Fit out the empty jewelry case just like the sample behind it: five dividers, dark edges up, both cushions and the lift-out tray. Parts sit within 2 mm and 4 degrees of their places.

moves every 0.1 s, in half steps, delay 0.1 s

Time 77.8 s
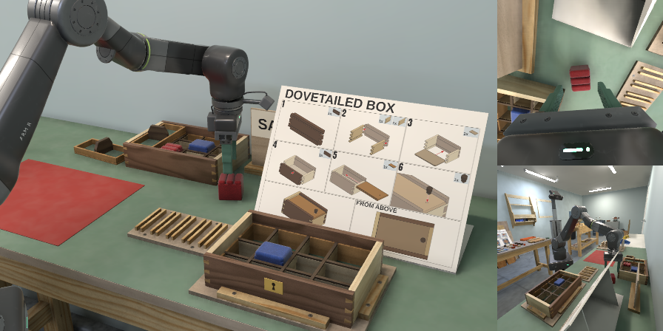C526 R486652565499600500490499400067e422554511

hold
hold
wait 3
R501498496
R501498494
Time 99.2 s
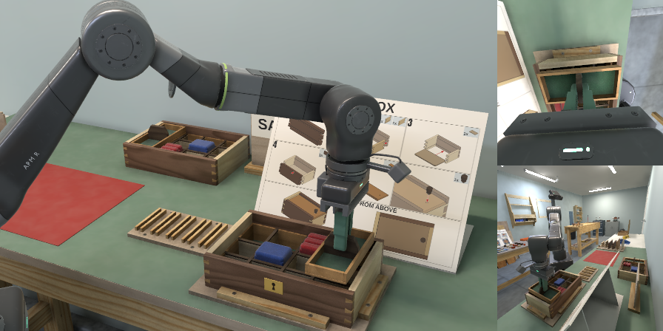C526 R536646470497600495455494411009e451554468

R499514498507500496500
R499514496507500497500
R501516496
R500514498
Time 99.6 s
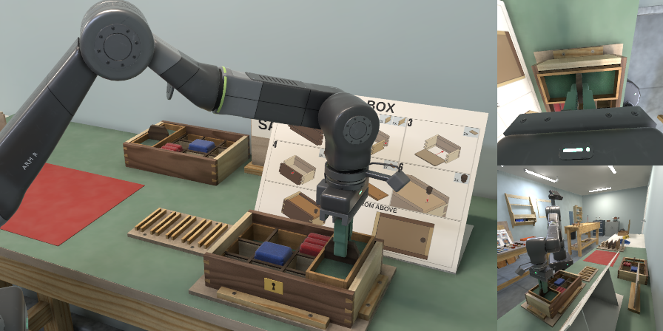C526 R536649470500600500455500411009e451554467

R498510500
R498506500
R498502500
hold
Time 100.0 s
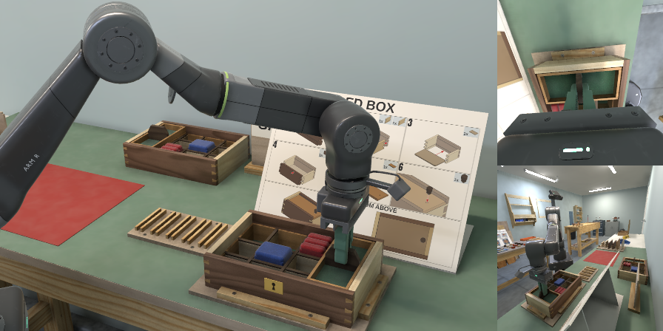C526 R536651469500600500455500411009e451555467

hold
R498500500500500500521
hold
hold
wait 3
